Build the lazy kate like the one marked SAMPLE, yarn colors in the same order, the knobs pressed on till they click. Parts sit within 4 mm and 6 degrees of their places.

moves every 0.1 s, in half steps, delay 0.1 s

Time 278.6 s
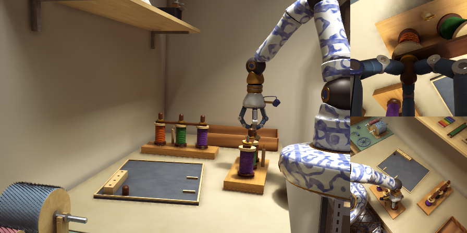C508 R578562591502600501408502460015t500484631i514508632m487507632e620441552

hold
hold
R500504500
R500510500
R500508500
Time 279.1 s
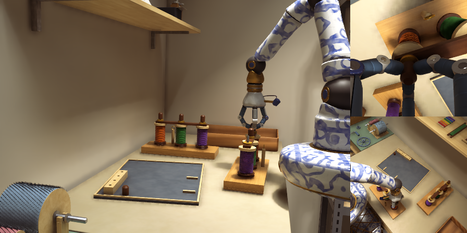C508 R578562591502600501408502460015t500484631i514508632m487507632e620441552

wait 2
Rt500506497i491495494m509495494
Rt500500501i499500500m501500500
Rt500499500i501500500m499500500
Rt500498500i501501500m498501500
Rt500497500i502501500m498501500
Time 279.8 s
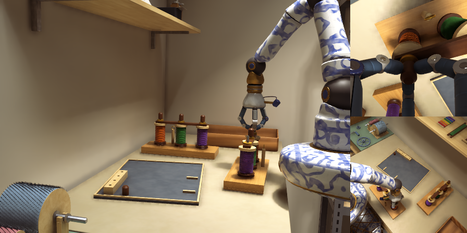C508 R578563591502600501408502461017t500483632i515508632m486507632e620442553

Rt500497500i502501500m498502500
Rt500493500i506504500m493505500
hold
Rt500496501i504503501m495503501
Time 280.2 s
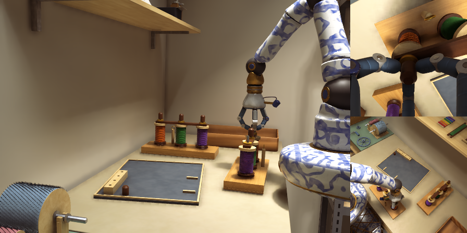C508 R578563591502600501408502460027t500478632i518510632m482510632e620442553

hold
hold
hold
R500488500
R501468498
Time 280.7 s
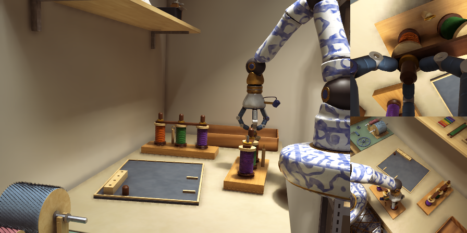C508 R578563591502600501408502460033t500475633i521512633m479512633e620442553

R492442492
R475422482
R452428466500504500500
R428456449498508499500
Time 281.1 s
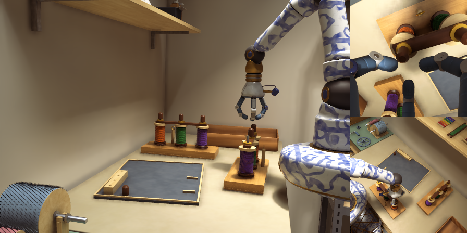C508 R575550589502600501408502461033t500475633i521512633m479512633e621439544

R415488441497512501500
R413516440499514502500
R414532438499516502500e461518544
R411538439499516502500e451522546
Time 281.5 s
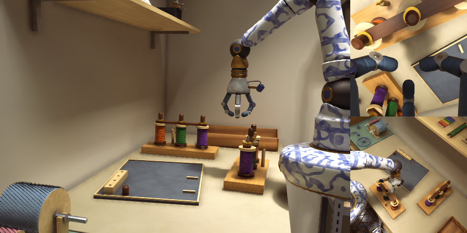C508 R558549576502600501405502469033t500475633i521512633m479512633e617439543

R413538440499516502500
R414536438499516502500
R412536437499516502500
R413536440499516502500
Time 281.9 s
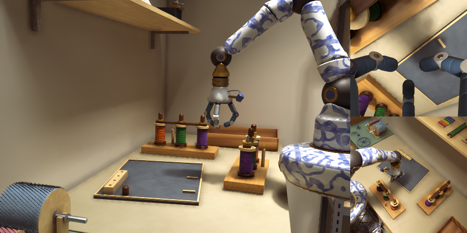C508 R537558562502600500402502482033t500475633i521512633m479512633e600446552

R413538440499516502500
R415536441498516504500
R415536441500516504500
R414536438501516503500
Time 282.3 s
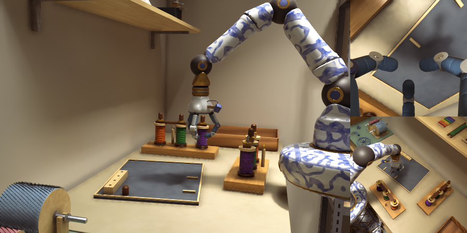C508 R521565551502600500400502492033t500475633i521512633m479512633e588452553

R411536439499516502500
R413536440499516502500
R415536441500516504500
R413536440500516504500
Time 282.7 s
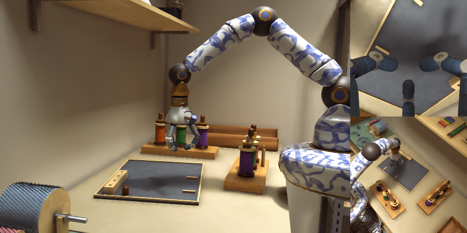C508 R503573538502600500400502504033t500475633i521512633m479512633e571463548

R415534441499516502500
R413536440499516502500
R411536439500516504500
R412534442500516504500
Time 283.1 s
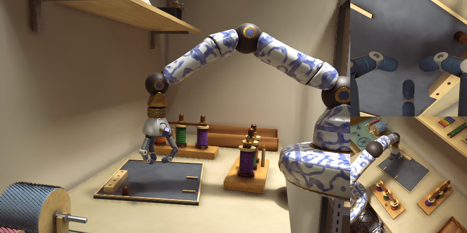C508 R485581525501600500401501516033t500475633i521512633m479512633e557478539

R417532446498514504500
R427530453499512502500
R444522463501510503500
R463514475500508504500
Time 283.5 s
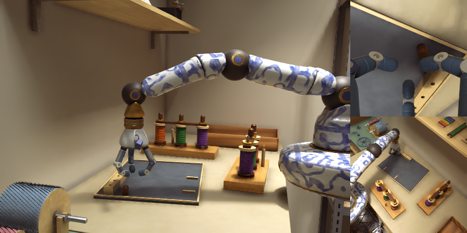C508 R469587514501600500403501526033t500475633i521512633m479512633e547499527

R477508488
hold
R497500501500500500500
hold
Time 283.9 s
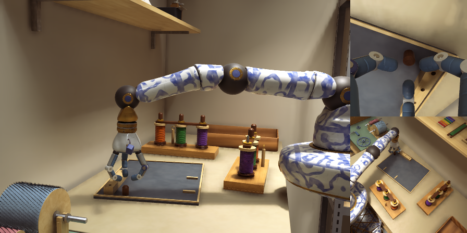C508 R465589511499600500404500528033t500475633i521512633m479512633e544510522

hold
hold
R500512500
R497528501
R497540501
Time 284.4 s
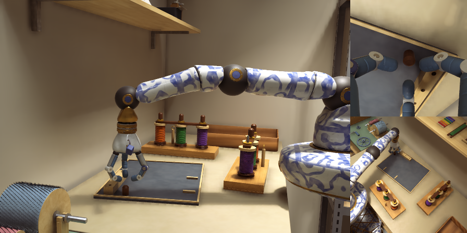C508 R465591511500600500404500528033t500475633i521512633m479512633e544511521

R497542501501500503500
R498532499
R500522500
hold
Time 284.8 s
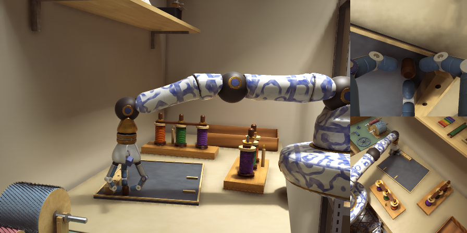C508 R464598511499600500404499528033t500475633i521512633m479512633e544516521

R500504500
hold
hold
R500498500t500504500i497498500m503499500
Rt500506500i496497500m505498500
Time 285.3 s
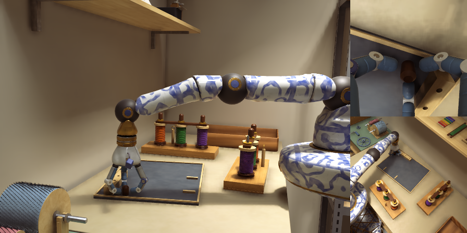C508 R464599511499600500404499528033t500475633i521512633m479512633e544517520

Ri495497500m505497500
Rt500504500i495497500m504497500
Rt500503500i495498500m504497500
Rt500503500i495498500m505497500
